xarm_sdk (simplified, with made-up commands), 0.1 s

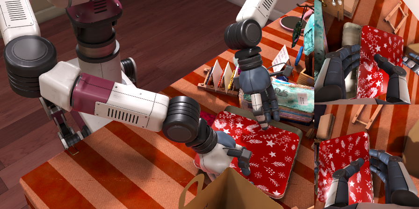R 760 47 64, 39 52 -76, 49 -82 -30, 13, tips 0 -16 145, 23 15 146, 0 15 146, -23 14 147. L 665 212 78, 62 -1 -79, 46 -81 37, 34, tips 0 27 145, 23 -25 147, 0 -25 147, -23 -26 146. Camera 1020 -348 716, -61 38 -70, 52 85 0
right.set_servo_cartesian([759.7, 46.9, 63.6, -158.6, -35.3, 18.5])
right.set_gripper_position(85)
right.move_thumb(0.0, -15.7, 145.0)
right.move_index(23.0, 14.6, 146.3)
right.move_middle(0.0, 14.6, 146.3)
right.move_ring(-23.0, 14.1, 146.5)
left.set_servo_cartesian([664.5, 212.2, 77.5, 154.8, -29.5, 42.8])
left.set_gripper_position(233)
left.move_thumb(0.0, 27.0, 144.6)
left.move_index(23.0, -25.2, 146.8)
left.move_middle(0.0, -25.2, 146.8)
left.move_ring(-23.0, -25.6, 146.3)

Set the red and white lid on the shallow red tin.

right.set_servo_cartesian([760.4, 51.2, 59.9, -156.9, -35.6, 17.5])
right.set_gripper_position(90)
right.move_thumb(0.0, -16.1, 145.2)
right.move_index(23.0, 14.9, 146.4)
right.move_middle(0.0, 14.9, 146.4)
right.move_ring(-23.0, 3.3, 141.9)
left.set_servo_cartesian([667.6, 210.6, 76.0, 154.8, -30.0, 42.7])
left.set_gripper_position(234)
left.move_thumb(0.0, 27.5, 144.7)
left.move_index(23.0, -25.1, 146.9)
left.move_middle(0.0, -25.1, 146.9)
left.move_ring(-23.0, -14.8, 144.4)
